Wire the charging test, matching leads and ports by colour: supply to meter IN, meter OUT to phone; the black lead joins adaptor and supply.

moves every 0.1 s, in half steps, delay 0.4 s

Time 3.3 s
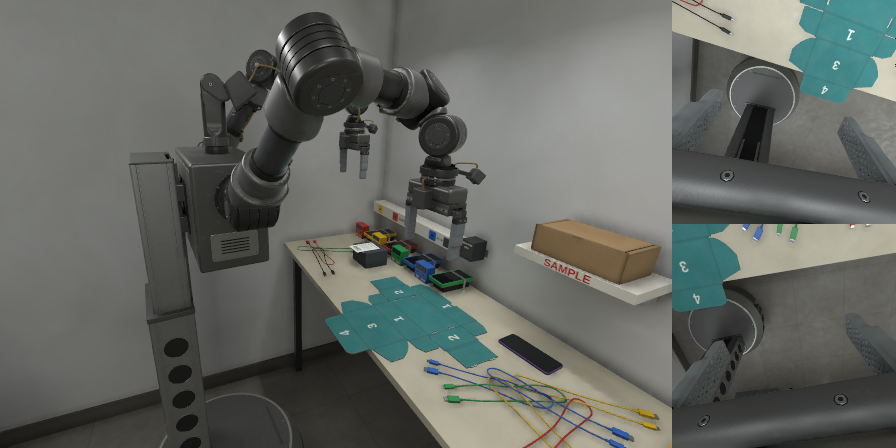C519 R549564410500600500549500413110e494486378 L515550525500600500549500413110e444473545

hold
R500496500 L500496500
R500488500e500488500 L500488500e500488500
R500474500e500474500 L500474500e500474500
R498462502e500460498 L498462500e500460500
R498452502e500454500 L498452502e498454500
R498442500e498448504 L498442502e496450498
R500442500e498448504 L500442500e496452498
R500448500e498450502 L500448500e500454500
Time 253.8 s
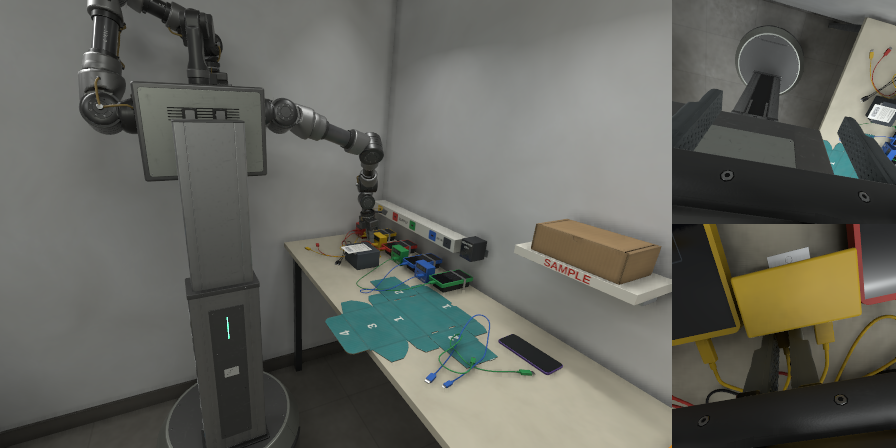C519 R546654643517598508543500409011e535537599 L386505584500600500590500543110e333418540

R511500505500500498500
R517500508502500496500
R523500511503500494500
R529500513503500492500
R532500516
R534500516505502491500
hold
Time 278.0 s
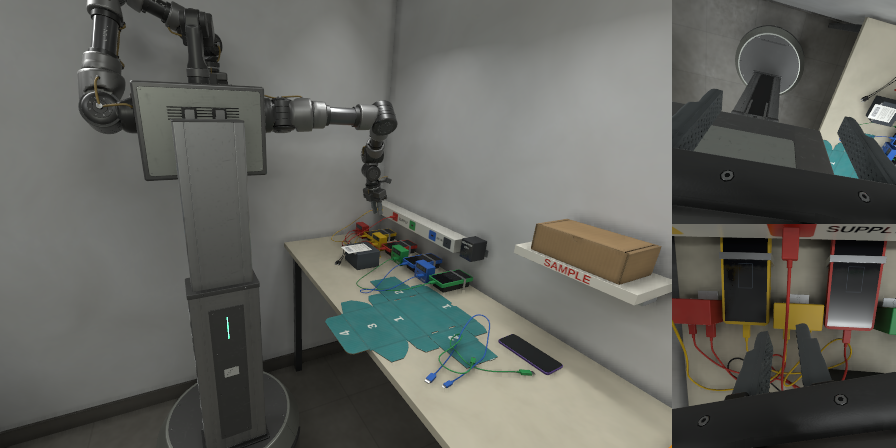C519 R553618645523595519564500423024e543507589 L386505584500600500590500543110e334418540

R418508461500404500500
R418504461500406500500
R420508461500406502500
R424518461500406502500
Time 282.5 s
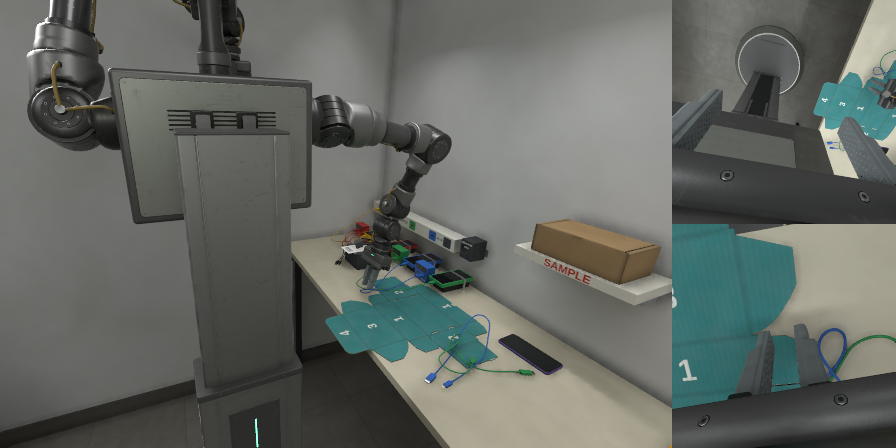C519 R533647516473595485450500587021e575523519 L431505490500600500590500543110e378418445

B430500500
B433500500
B437500500
B440500500
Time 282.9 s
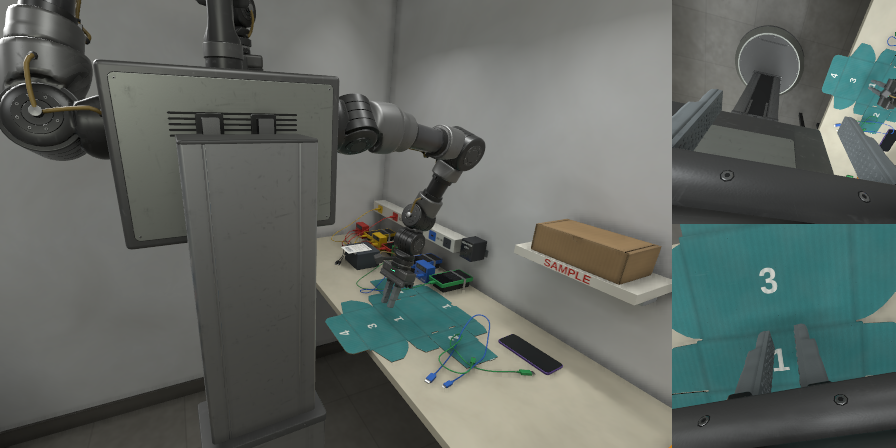C519 R547647487473595485450500587021e589523491 L445505461500600500590500543110e392418417

B444500500
B448500500
B452500500
B457500500
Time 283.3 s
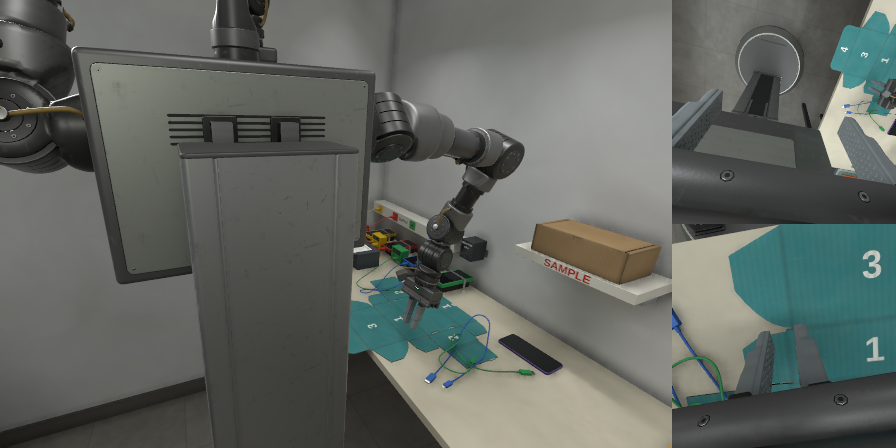C519 R559647461473595485450500587021e601523465 L457505434500600500590500543110e404418391

B463500500
B468500500
B474500500
B479500500
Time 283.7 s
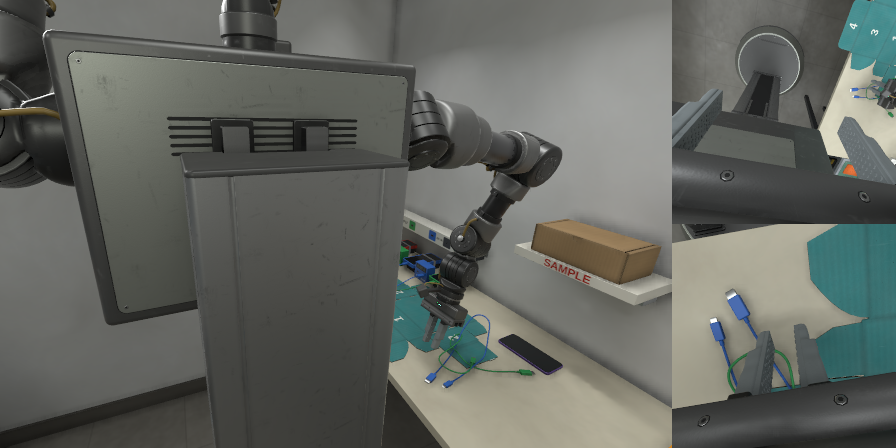C519 R568647441473595485450500587021e611523444 L467505414500600500590500543110e414418370

B485500500
B491500500
hold
hold
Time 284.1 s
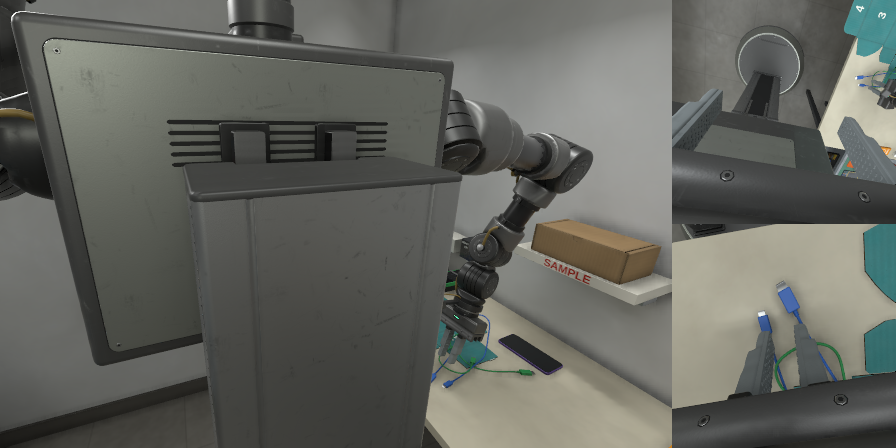C519 R575647428473595485450500587021e617523432 L473505402500600500590500543110e420418358

hold
hold
hold
hold
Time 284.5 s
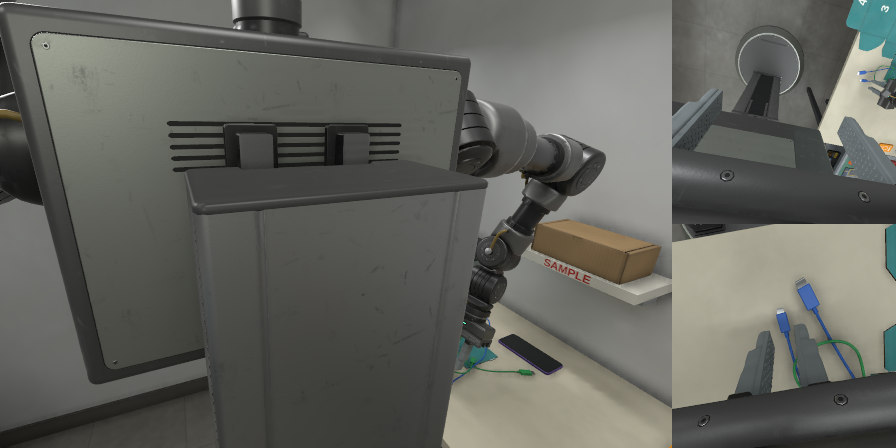C519 R577647424473595485450500587021e619523428 L475505397500600500590500543110e422418354

R499512494500498500500
R495528491500494500500
R493544489500492500500
R493550491500492500500
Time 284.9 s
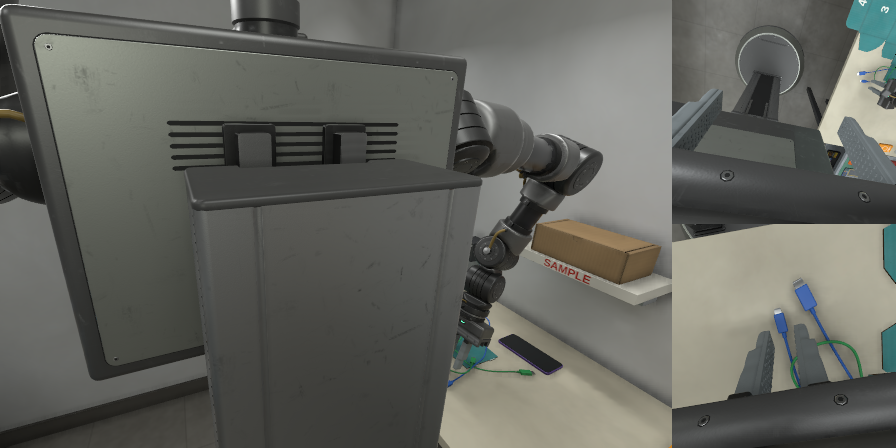C519 R576647424473595485450500587021e619523428 L474505399500600500590500543110e422418354

R497548492
R498538496
R500526500
R500516500
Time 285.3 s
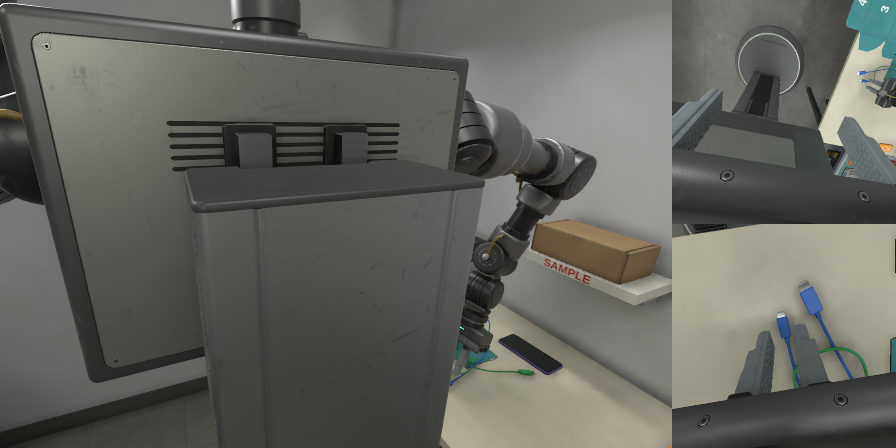C519 R576652423473595484448500585021e616527430 L474505398500600500590500543110e422418354

R498508500
hold
R498502500500500500479
hold
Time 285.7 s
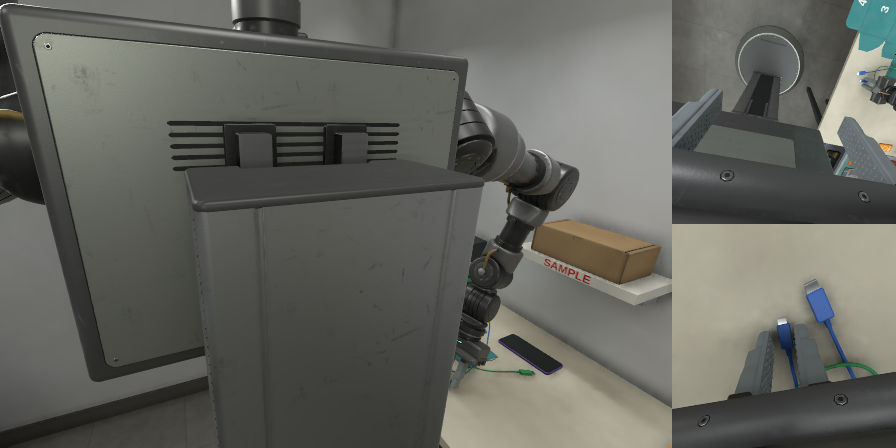C519 R575660422474595483446500584021e612534432 L474505398500600500590500543110e422418354

hold
hold
hold
hold
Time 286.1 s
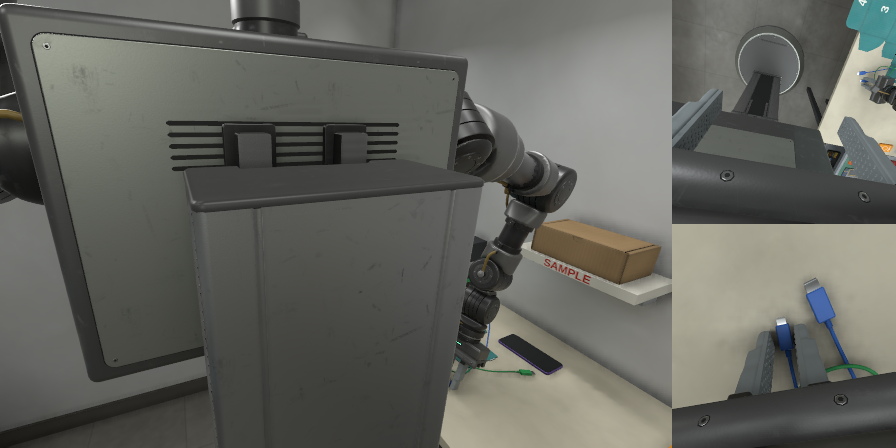C519 R575661422474595483446500584016e612534433 L474505398500600500590500543110e422418354

R500482498
R505460492
R518426480502504498500
R530400465502508496500
R538384464502514496500
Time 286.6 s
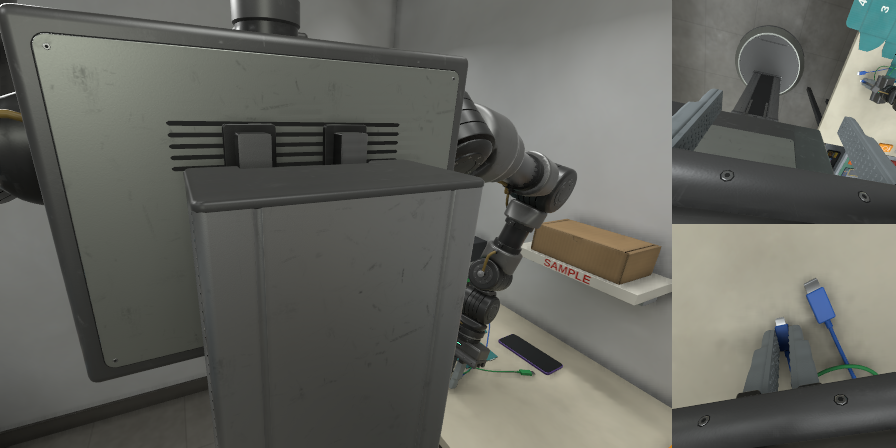C519 R575661422474595483446500584011e612534433 L474505398500600500590500543110e422418354

R543380475500520498500
R542380507500530498500
R538378538500540498500e540412396
R534378560500544498500
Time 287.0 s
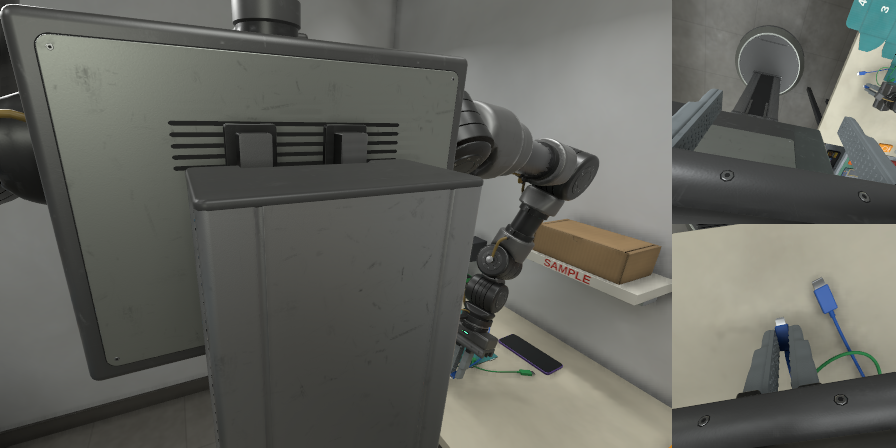C519 R578649419475596485448500585011e619524426 L474505398500600500590500543110e422418354

R533378568500546498500
R534376570500548498500
R534376570500550498500
R532376572500550498500e502462448
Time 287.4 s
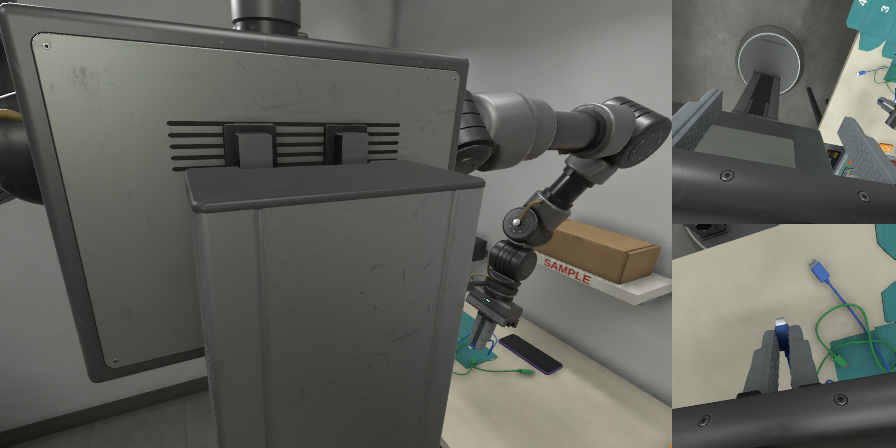C519 R586625419474596491465500594011e630504408 L474505398500600500590500543110e422418354

R532376572500548498500e498470464
R532378572498548498500e499474476
R530374570498548500500e495474487
R517370560502546504500e496478483
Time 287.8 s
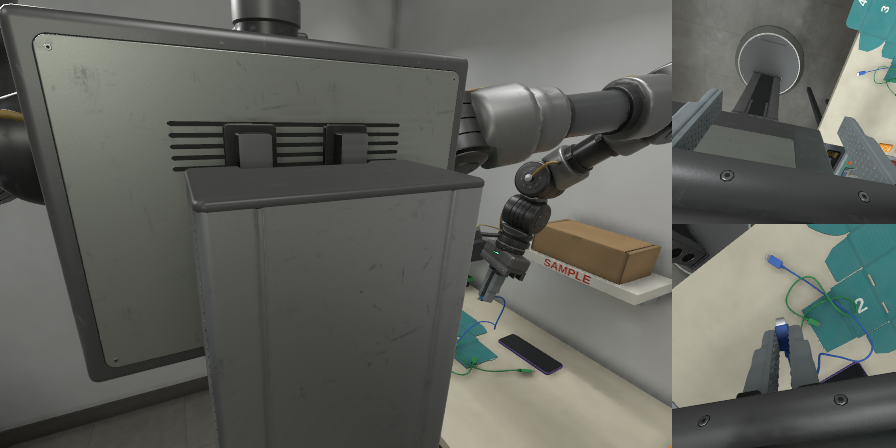C519 R593601432474597499496500600011e633492392 L474505398500600500590500543110e422418354

R503364549503542508500
R490360537507540513500
R479358530508538515500e487452470
R475354525510536515500e483446468
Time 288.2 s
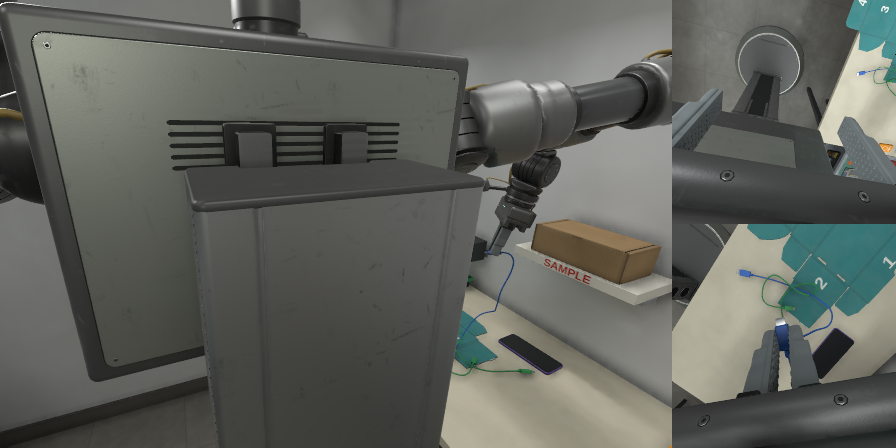C519 R599577446477597507528500596011e632486386 L474505398500600500590500543110e422418354

R473354525510536515500e483448472
R473354527512536517500e477440469
R473356527512536515500e475438471
R469362525513534513500e474446479
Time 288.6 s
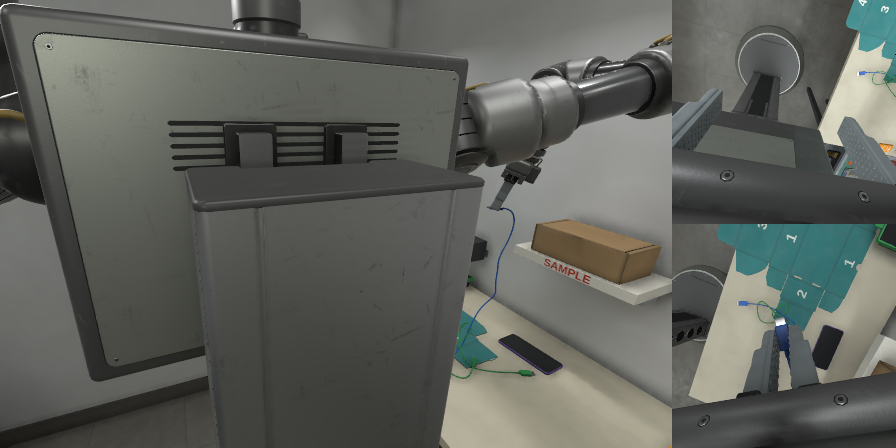C519 R598551454473595517552499585011e631480381 L474505398500600500590500543110e422418354

R459376522513528511500e479460490
R434410511507518507500
R405450500500508502500
R379488489494498497500
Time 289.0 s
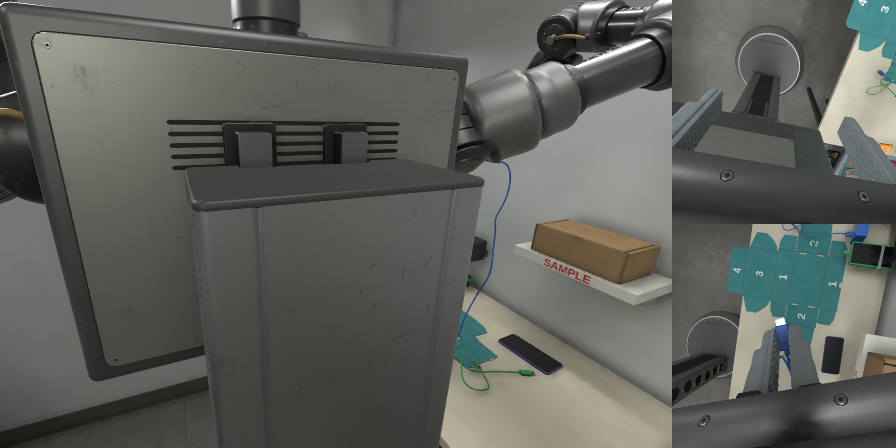C519 R594526458470591529569500572011e627468375 L474505398500600500590500543110e422418354

R365510485491492495500e483474563
R359520480491488495500e472464567
R367520481491488495500
R395514482492490497500
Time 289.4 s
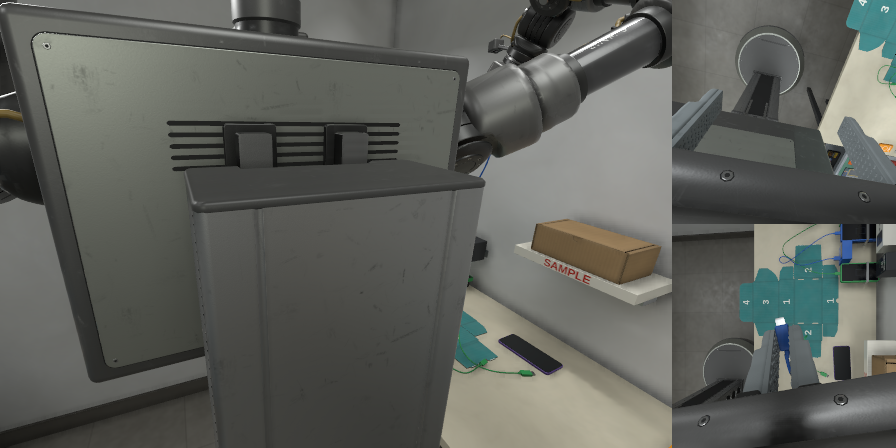C519 R584505461471587539580499560011e623460376 L474505398500600500590500543110e422418354

R429510486494492497500
R463506492
R486502496
hold
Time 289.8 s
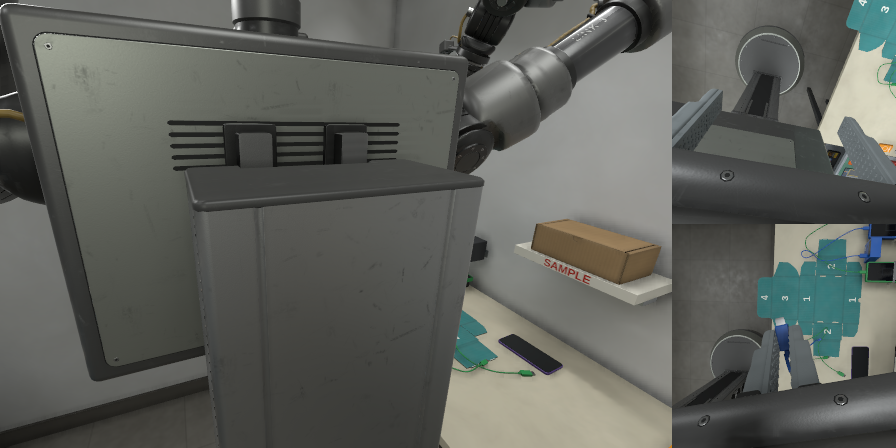C519 R556507457474591533577499564011e617452387 L474505398500600500590500543110e422418354

hold
hold
hold
hold
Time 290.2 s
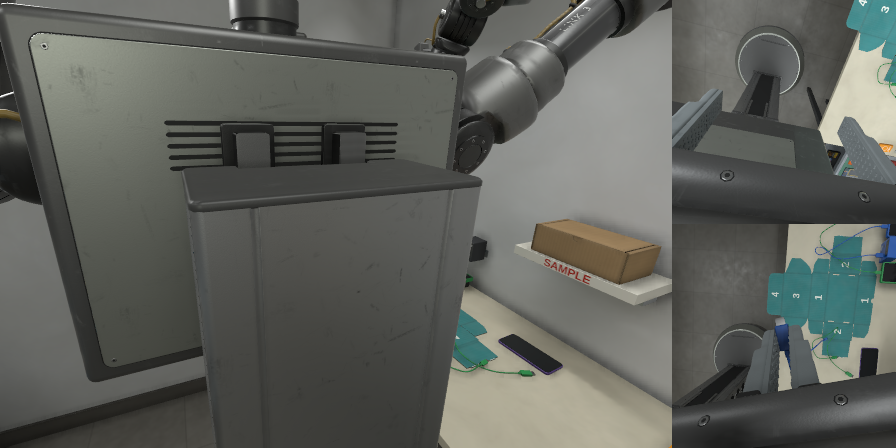C519 R546508455475592530575499566011e612447391 L474505398500600500590500543110e422418354

hold
hold
hold
hold
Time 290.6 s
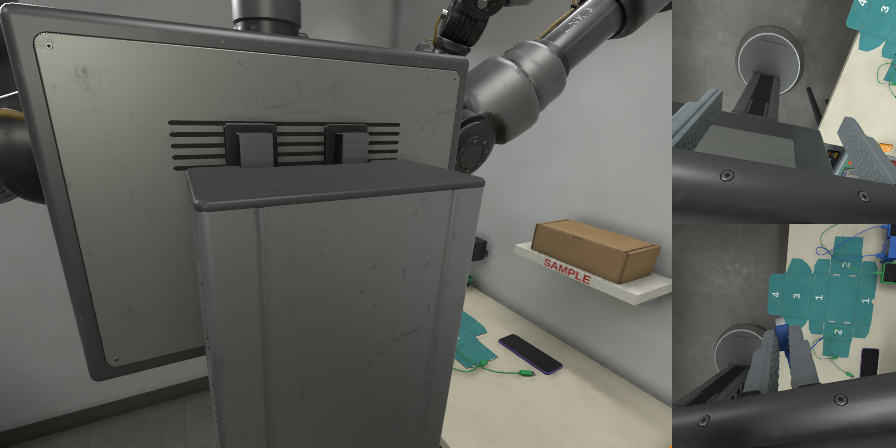C519 R547508455474592529575500566011e612447391 L474505398500600500590500543110e422418354

hold
hold
hold
hold
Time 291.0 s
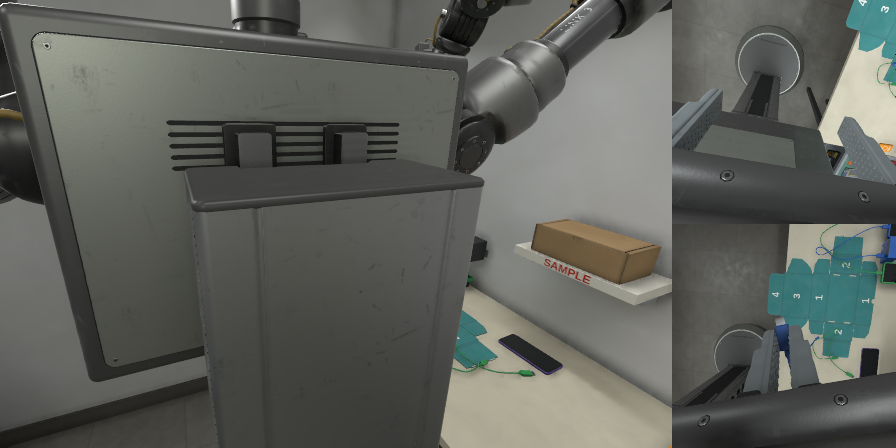C519 R547508455474592529575500566011e612447391 L474505398500600500590500543110e422418354

hold
hold
hold
hold
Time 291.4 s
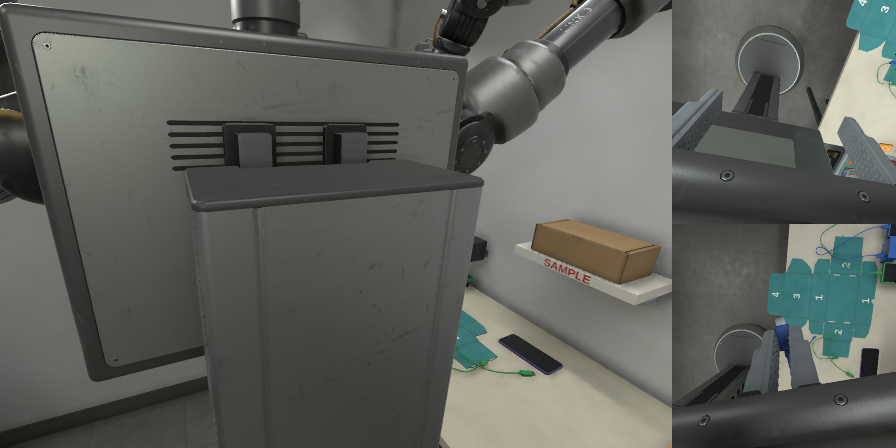C519 R546508455474592529575500566011e612447391 L474505398500600500590500543110e422418354

hold
hold
hold
hold
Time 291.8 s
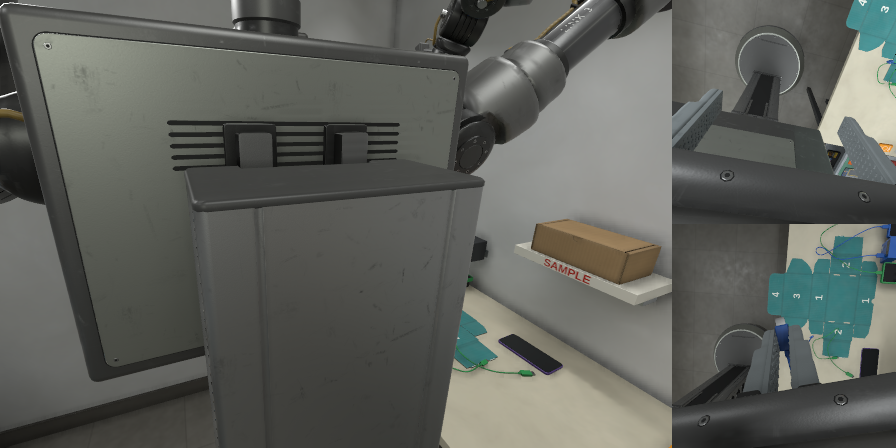C519 R547508455474592529575500566011e612447391 L474505398500600500590500543110e422418354

hold
hold
hold
hold
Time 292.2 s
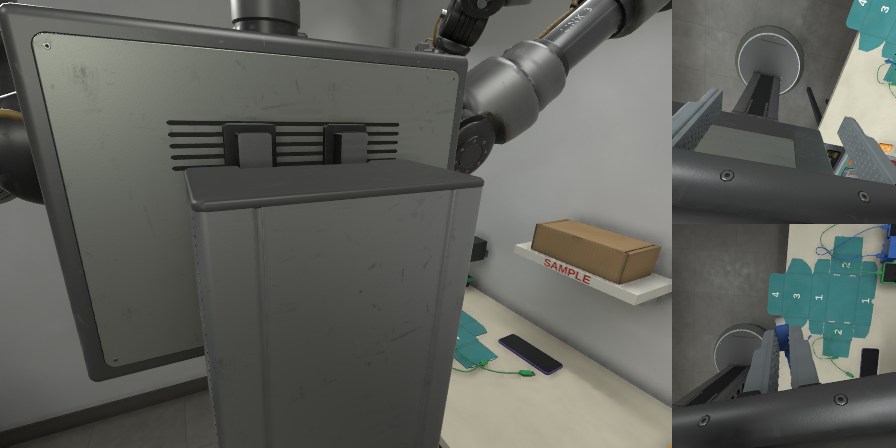C519 R546508455474592529575500566011e612447391 L474505398500600500590500543110e422418354

hold
hold
hold
hold
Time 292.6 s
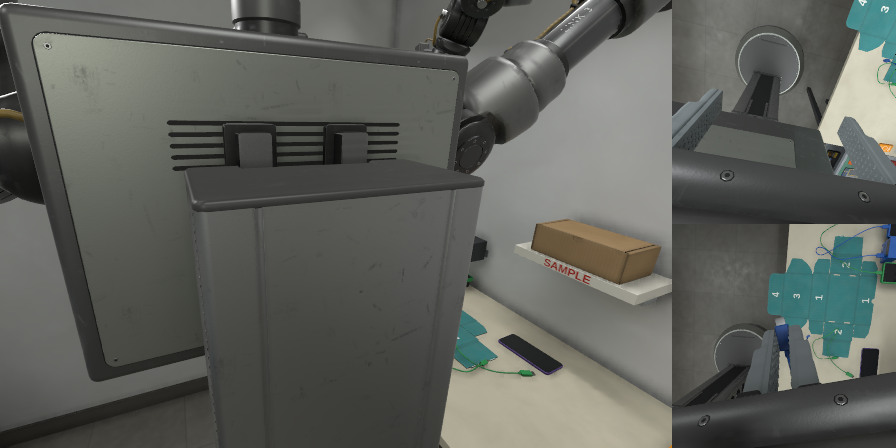C519 R547508455474592529575500566011e612447391 L474505398500600500590500543110e422418354

hold
hold
hold
hold
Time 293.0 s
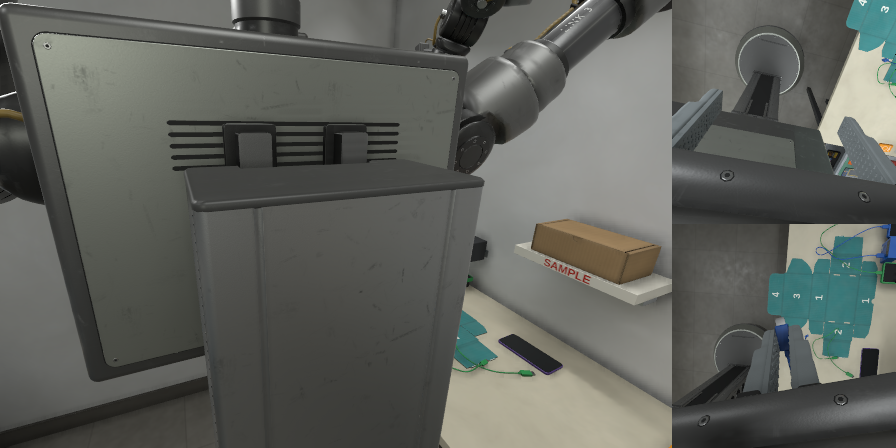C519 R546508455474592529575500566011e612447391 L474505398500600500590500543110e422418354

hold
hold
hold
hold
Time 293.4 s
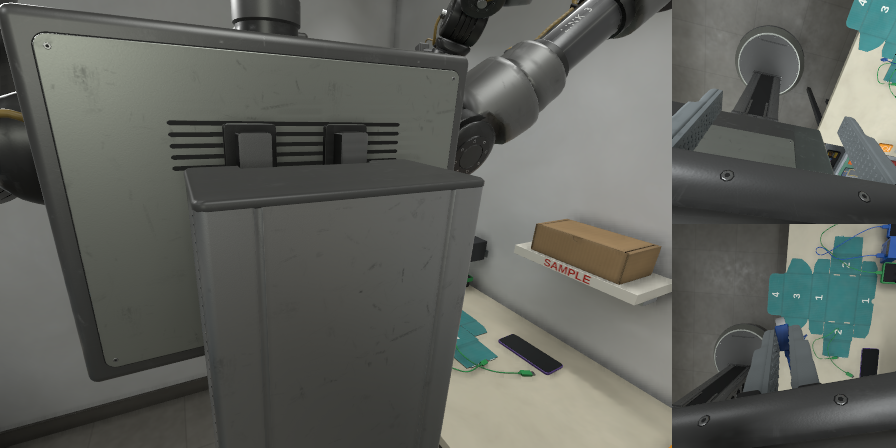C519 R546508455474592529575500566011e612447391 L474505398500600500590500543110e422418354

hold
hold
hold
hold
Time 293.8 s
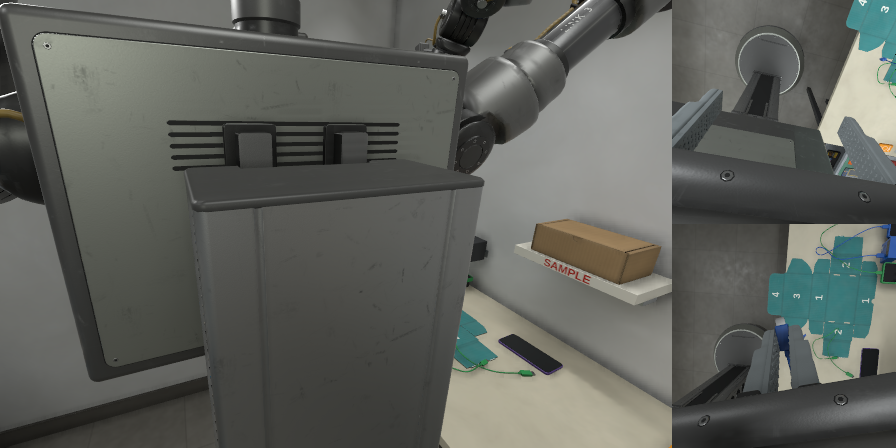C519 R546508455474592529575500566011e612447391 L474505398500600500590500543110e422418354

B501500500
B505500500
B513500500
B523500500
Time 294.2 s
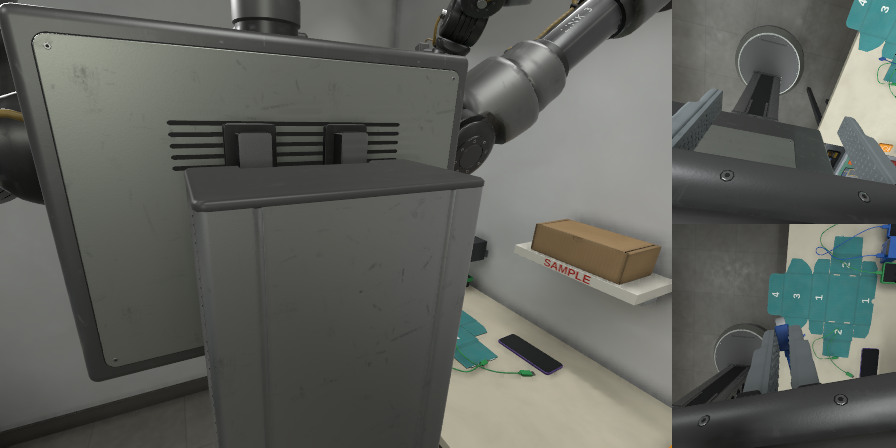C519 R546508455474592529575500566011e612447391 L474505398500600500590500543110e422418354

R495502508498500500500 B532500500
R495504511 B540500501
B547500501
B554500501
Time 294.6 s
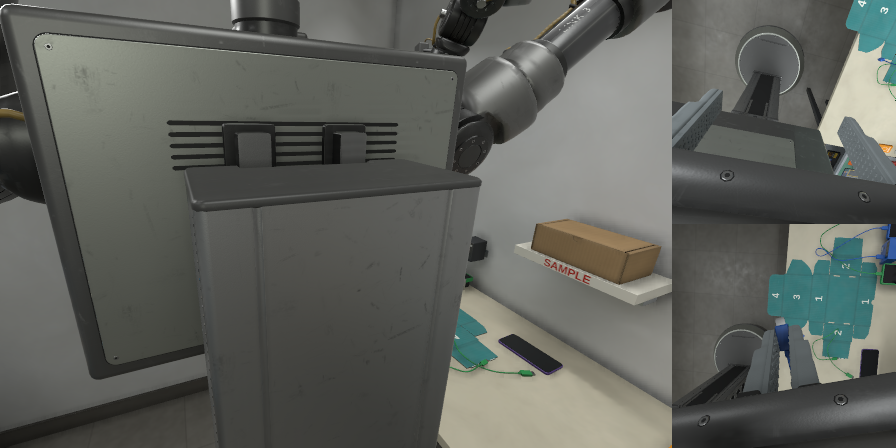C519 R546508456474592530575500566011e611447394 L474505399500600500590500543110e421418356

B559500500
B564500500
B568500501
B570500501
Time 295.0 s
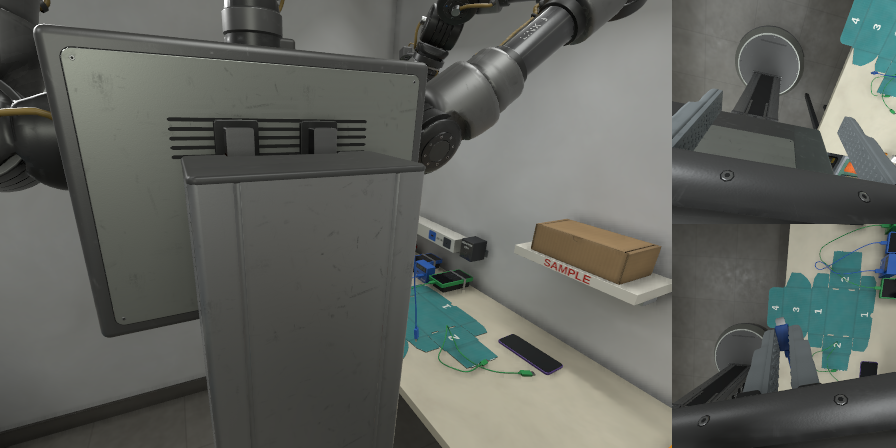C519 R539508472474592529575500566011e604447408 L466505414500600500590500543110e414418370

B572500501
B573500500
B571500501
B568500501
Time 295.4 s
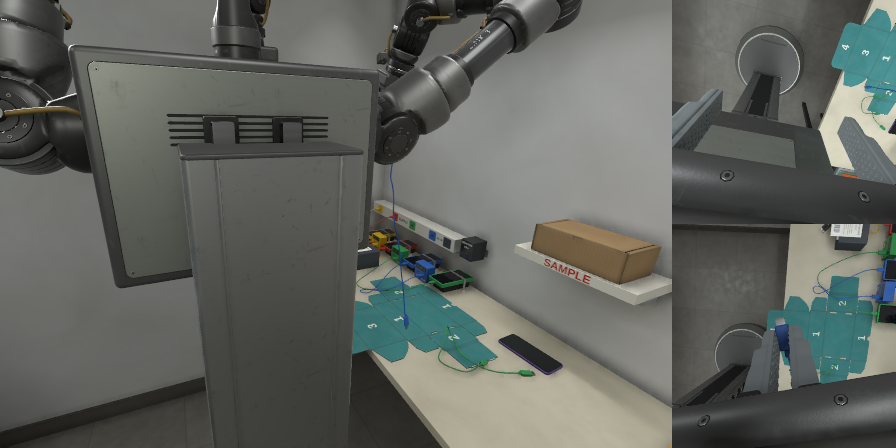C519 R527508496474592529575500567011e593447433 L455505438500600500590500543110e402418394

B565500501
B561500500
B556500500
B549500500
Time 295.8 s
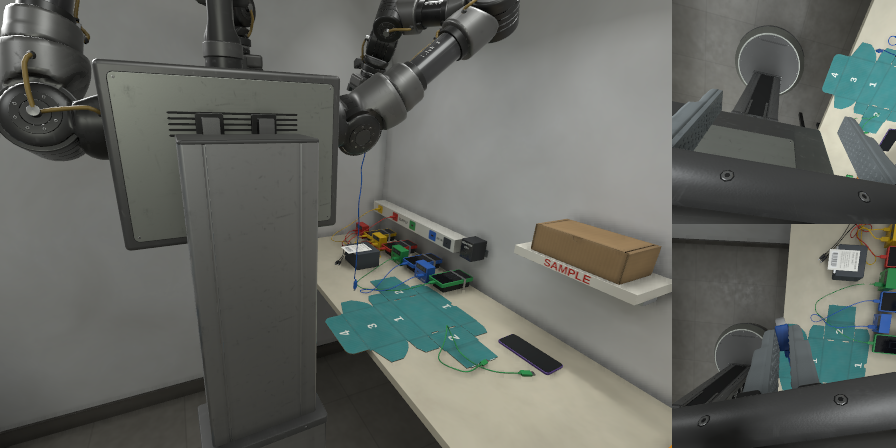C519 R513508524474592529575500567011e580447460 L441505467500600500590500543110e389418422

B542500501
B533500501
B525500500
B516500500
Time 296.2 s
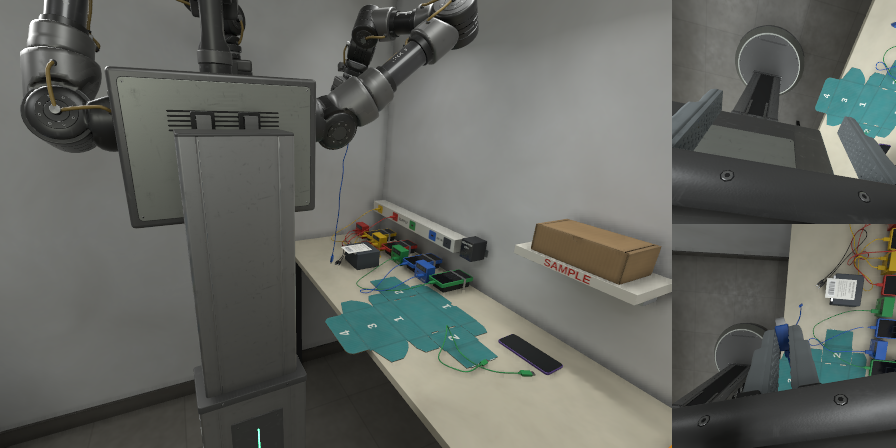C519 R502509548474592529574500567011e568447484 L430505490500600500590500543110e378418445

hold
hold
hold
hold
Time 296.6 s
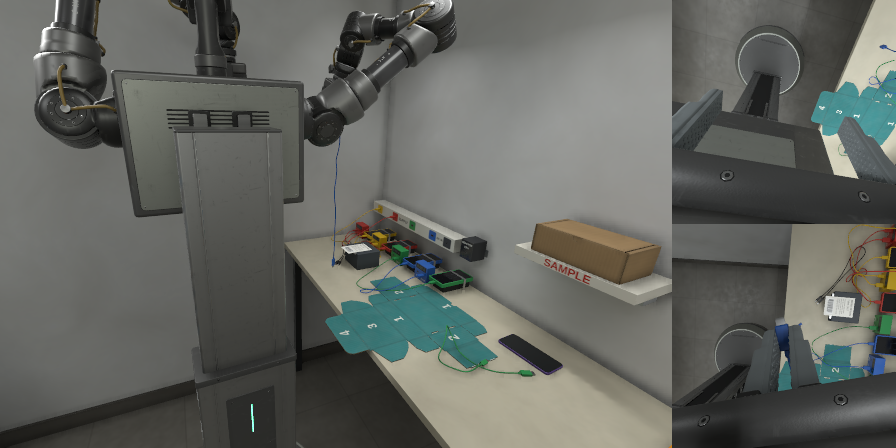C519 R495509562474592528574500567011e562447498 L423505504500600500590500543110e371418459

hold
hold
hold
hold
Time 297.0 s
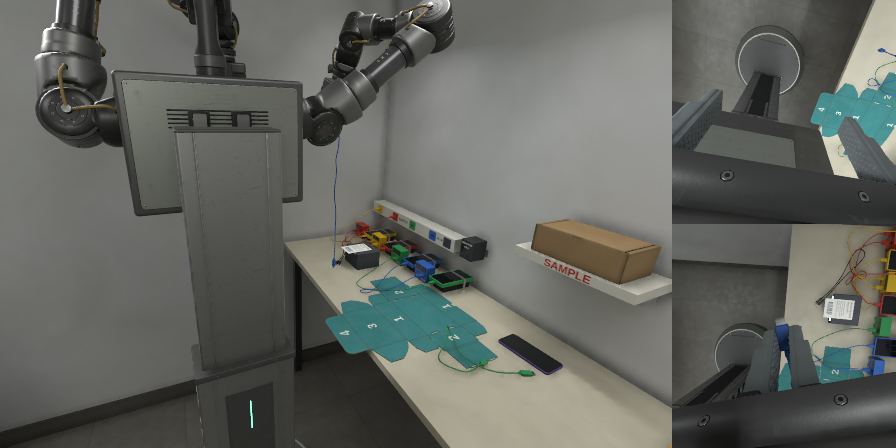C519 R495508562474592529574500567011e561447499 L423505505500600500590500543110e370418460

hold
hold
hold
hold
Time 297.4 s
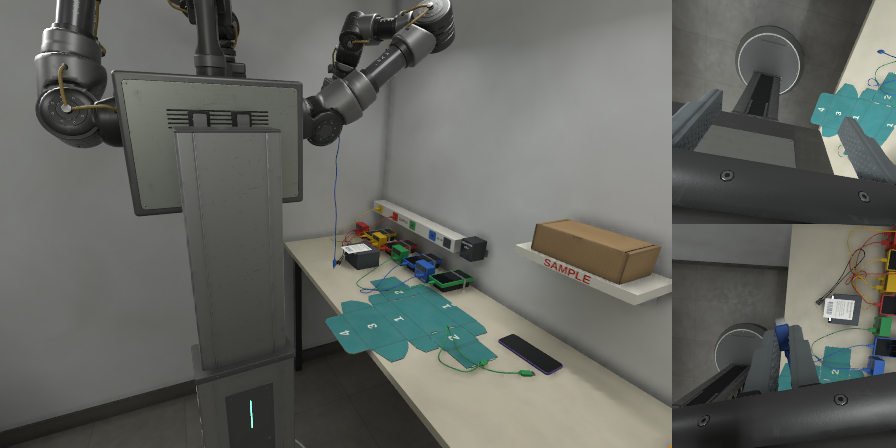C519 R495509563474592529574500567011e561447499 L423505505500600500590500543110e370418460

hold
hold
hold
hold
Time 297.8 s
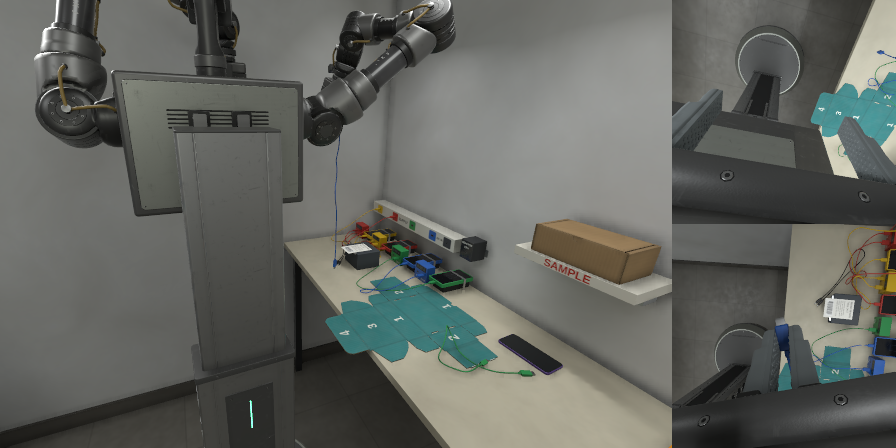C519 R495508562474592529574500567011e561447499 L423505504500600500590500543110e370418460

hold
hold
hold
hold
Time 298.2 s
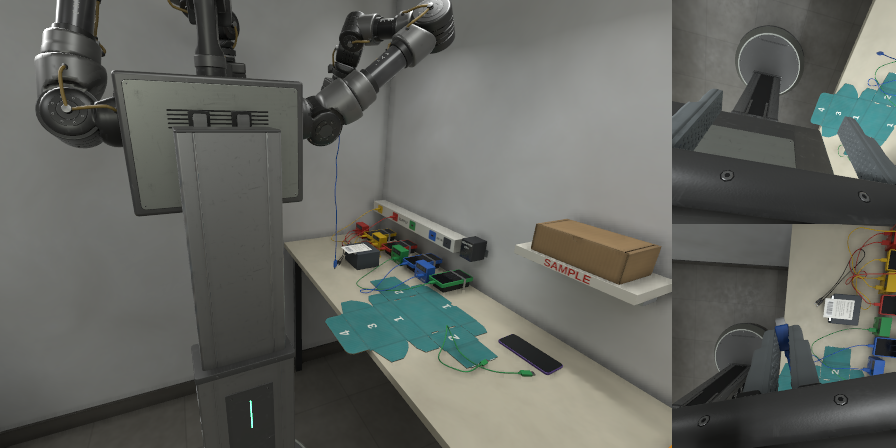C519 R495508562474592529574500567011e561447499 L423505505500600500590500543110e370418460

hold
hold
hold
hold
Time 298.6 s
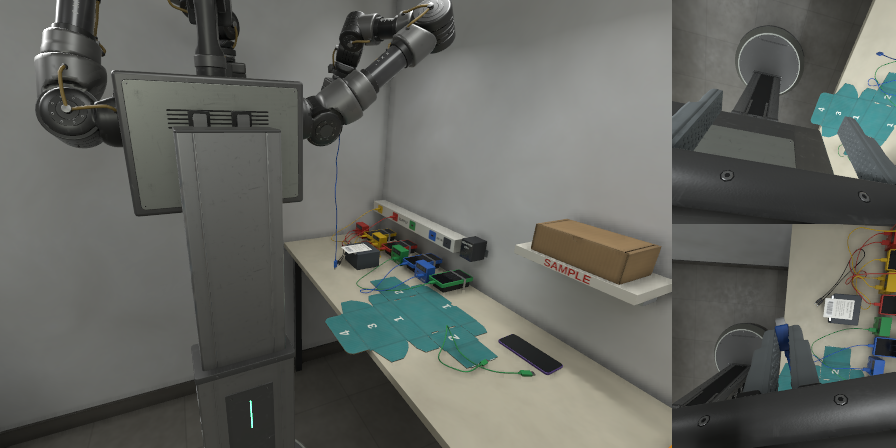C519 R495508562474592529574500567011e561447499 L423505505500600500590500543110e370418460

hold
hold
hold
hold
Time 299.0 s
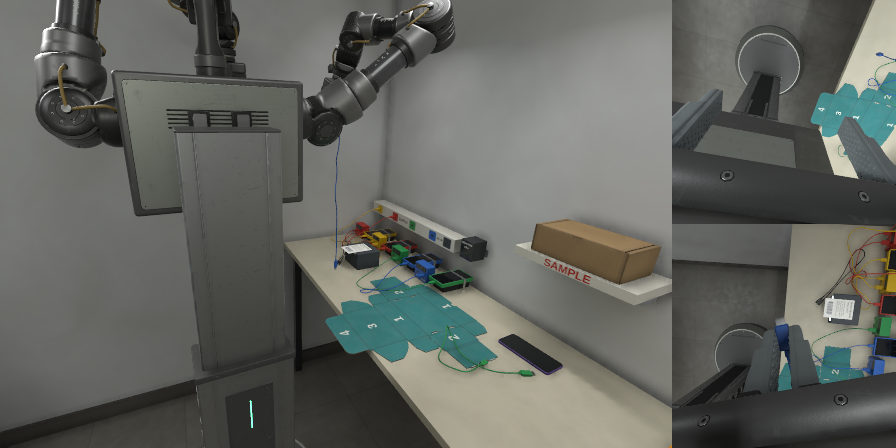C519 R495508562474592529574500567011e561447499 L423505505500600500590500543110e370418460

hold
R506518499498506498500
R516544500494512495500
R530580501491524493500
